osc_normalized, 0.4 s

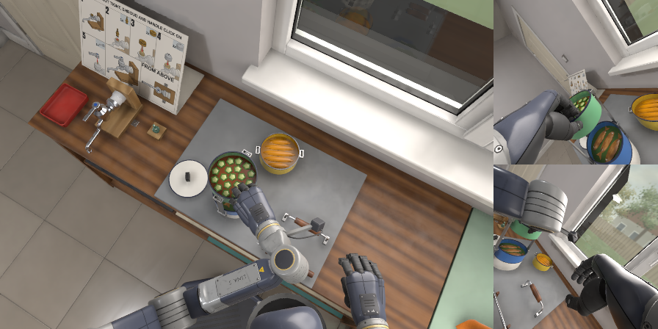R 160 -392 310, 45 -6 -89, 88 -10 46, 29, tips 15 25 124, 21 69 125, 4 69 125, -12 70 122, -27 71 109. L 387 -211 266, 45 15 -88, -83 -29 -48, 0, tips 16 -43 124, 22 -57 126, 5 -54 125, -12 -59 121, -27 -52 110. Base. Camera 155 -157 1175, 33 -7 -94, -17 -99 1

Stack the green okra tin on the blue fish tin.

[0.000, 0.000, 0.000, 0.000, 0.000, 0.000, 0.38, 0.000, 0.000, 0.000, 0.000, 0.000, 0.000, 0.000, 0.000, 0.000, 0.000, 0.000, 0.000, 0.000, 0.000, 0.000, 0.002, -0.004, -0.089, 0.000, 0.000, 0.000, 1.00, 0.000, 0.000, 0.000, 0.000, 0.000, 0.000, 0.000, 0.000, 0.000, 0.000, 0.000, 0.000, 0.000, 0.000, 0.000, 0.000, 0.000, 0.000]
